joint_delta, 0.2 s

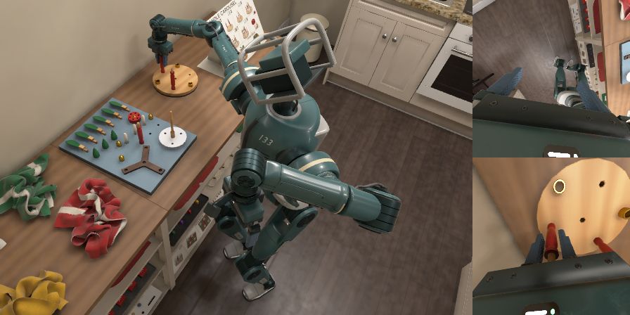R joints 58 98 -82 47 -70 76 92, 190 -785 86, 0 0 -100, -57 82 0, 29. L joints -5 133 38 99 -41 105 -147, 333 303 449, 0 0 -100, 0 -100 0, 110. Torso joints 429. Base. Camera 581 668 1232, -32 -54 -78, -90 43 8

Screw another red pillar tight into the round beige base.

R521499487499492504268500 B500500500
